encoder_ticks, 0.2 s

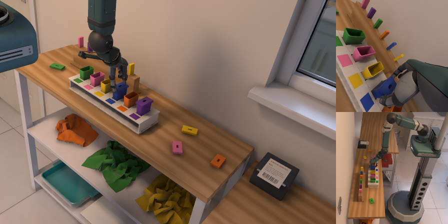R joints -5 66 115 -38 -15, 524 50 108, 3 -15 -99, 96 29 -2, 37, tips 15 11 124, 15 82 125, 6 44 63. Torso joints 936. Camera -194 -680 737, 67 46 -58, 64 -75 15
1987,2798,3358,1616,1882,37,15,11,124,15,82,125,6,44,63,936

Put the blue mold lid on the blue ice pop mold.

1987,2801,3357,1616,1882,36,15,10,124,15,83,125,6,44,63,936
